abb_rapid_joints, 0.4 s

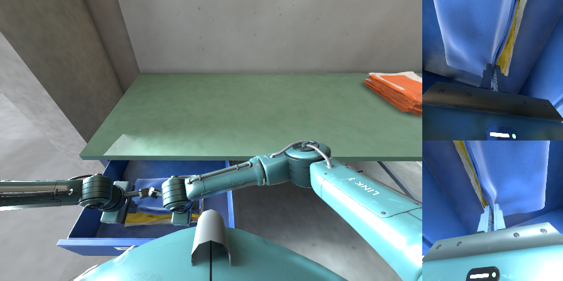R joints 65 0 -105 94 51 -82 15, 339 77 722, 22 -2 -98, 97 -4 22, 7. L joints 75 65 -118 123 45 -56 -16, 344 268 721, 21 -1 -98, -98 4 -21, 7. Torso joints 354. Base. Head 0 45. Camera 111 0 1284, 71 0 -71, 0 -100 0
T_ROB_R: MoveAbsJ [65.2,-0.1,-105.1,94.4,51.2,-82.0,15.3], vmax, fine, tool0;
T_ROB_R: g_MoveTo 6.8;
T_ROB_L: MoveAbsJ [75.1,64.7,-118.3,123.3,44.8,-56.3,-16.4], vmax, fine, tool0;
T_ROB_L: g_MoveTo 7.0;
Set_torso [354.1];
Set_base [0.0,0.0,0.0];
Set_head [-0.1,45.1];

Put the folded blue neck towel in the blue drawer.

T_ROB_R: MoveAbsJ [65.0,-0.3,-105.1,94.3,51.1,-82.0,15.5], vmax, fine, tool0;
T_ROB_R: g_MoveTo 5.2;
T_ROB_L: MoveAbsJ [74.9,64.9,-118.3,123.6,44.5,-56.2,-16.2], vmax, fine, tool0;
T_ROB_L: g_MoveTo 5.7;
Set_base [0.0,-0.2,0.0];
Set_head [-0.1,45.0];
